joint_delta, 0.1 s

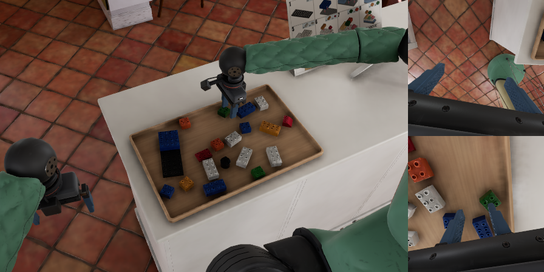R joints 82 23 -98 97 81 -79 -27, 746 55 59, 0 1 -100, 98 21 0, 43. L joints -53 70 62 137 86 -103 29, 405 559 230, 0 0 -100, 0 -100 0, 110. Torso joints 812. Base. Camera -48 359 1033, 58 -16 -80, -26 -97 1

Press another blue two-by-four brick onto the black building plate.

R500538501508501502420500 L500500500499500500499500 B500500500
